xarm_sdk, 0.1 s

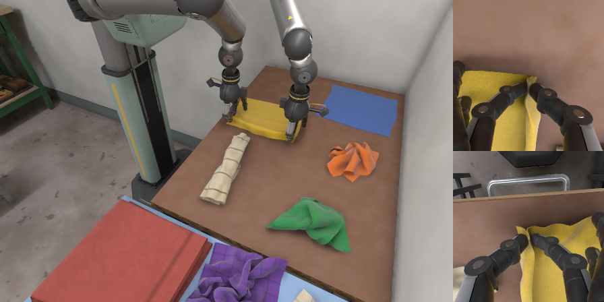R 370 -38 828, 1 -1 -100, 0 100 -1, 0, tips 0 -9 146, 23 78 145, 0 9 148, -23 78 145. L 599 -38 826, 1 0 -100, 0 -100 0, 0, tips 0 9 146, 23 -78 145, 0 -8 149, -23 -78 145. Base. Camera 725 -750 1429, -34 63 -70, 89 45 -2
right.set_servo_cartesian([370.0, -37.9, 827.9, -179.5, 0.3, -180.0])
right.set_gripper_position(0)
right.move_thumb(0.0, -8.9, 146.1)
right.move_index(23.0, 78.1, 144.8)
right.move_middle(0.0, 8.8, 148.2)
right.move_ring(-23.0, 77.6, 145.0)
left.set_servo_cartesian([599.3, -38.2, 826.3, 179.7, -0.5, 0.1])
left.set_gripper_position(0)
left.move_thumb(0.0, 9.3, 146.4)
left.move_index(23.0, -78.0, 145.3)
left.move_middle(0.0, -7.9, 148.8)
left.move_ring(-23.0, -77.9, 145.4)
base.move(0.0, 0.0, 0.0)

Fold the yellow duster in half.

right.set_servo_cartesian([369.2, -47.2, 833.1, -179.5, 0.3, -180.0])
right.move_thumb(0.0, 3.7, 140.3)
right.move_index(23.0, 77.7, 145.0)
right.move_middle(0.0, -9.9, 139.4)
right.move_ring(-23.0, 77.2, 145.1)
left.set_servo_cartesian([598.6, -46.4, 832.2, 179.8, -0.5, 0.1])
left.set_gripper_position(2)
left.move_thumb(0.0, -3.6, 140.7)
left.move_index(23.0, -77.9, 145.4)
left.move_middle(0.0, 12.1, 138.9)
left.move_ring(-23.0, -77.9, 145.5)
